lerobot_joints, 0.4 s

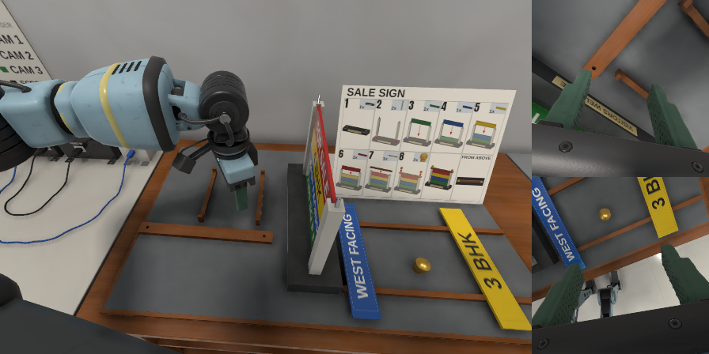R joints 127 62 -73 118 -83 104 -124, 450 -298 341, 21 1 -98, 2 -100 0, 76. L joints 116 38 -92 105 -90 88 15, 490 165 169, 0 0 -100, 78 62 0, 55. Torso joints 412. Base. Head 15 46. Camera 189 21 559, 67 18 -72, 26 -97 0
{"right_j1.pos": 127.2, "right_j2.pos": 61.6, "right_j3.pos": -73.3, "right_j4.pos": 117.6, "right_j5.pos": -82.7, "right_j6.pos": 104.0, "right_j7.pos": -124.1, "right_grip.pos": 69, "left_j1.pos": 116.4, "left_j2.pos": 38.4, "left_j3.pos": -91.7, "left_j4.pos": 105.2, "left_j5.pos": -90.1, "left_j6.pos": 88.5, "left_j7.pos": 15.4, "left_grip.pos": 50, "t1.pos": 411.9, "forward.pos": 0.0, "left.pos": 0.0, "turn_left.pos": 0.0, "pan.pos": 15.0, "tilt.pos": 46.0}

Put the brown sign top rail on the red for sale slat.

{"right_j1.pos": 127.1, "right_j2.pos": 61.6, "right_j3.pos": -73.3, "right_j4.pos": 117.7, "right_j5.pos": -82.7, "right_j6.pos": 104.0, "right_j7.pos": -124.1, "right_grip.pos": 69, "left_j1.pos": 109.8, "left_j2.pos": 46.2, "left_j3.pos": -97.6, "left_j4.pos": 108.9, "left_j5.pos": -98.1, "left_j6.pos": 80.0, "left_j7.pos": -12.7, "left_grip.pos": 50, "t1.pos": 412.4, "forward.pos": 0.0, "left.pos": -0.1, "turn_left.pos": 0.0, "pan.pos": 15.0, "tilt.pos": 46.0}
